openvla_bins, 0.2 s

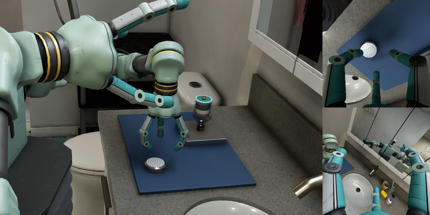R -12 -88 621, 76 -17 63, 64 37 -67, 142, tips 0 -82 147, 71 41 147, -71 41 147. L 2 93 1187, -6 90 43, -9 -44 89, 70, tips 0 43 146, 37 -21 146, -38 -22 147. Base. Camera 675, 6 -90 -43

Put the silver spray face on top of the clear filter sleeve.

128 128 128 128 128 128 255 128 128 128 128 128 128 128 128 128 121 138 123 133 68 99 127 128 128 128 128 128 128 128 128 128 128 128 128
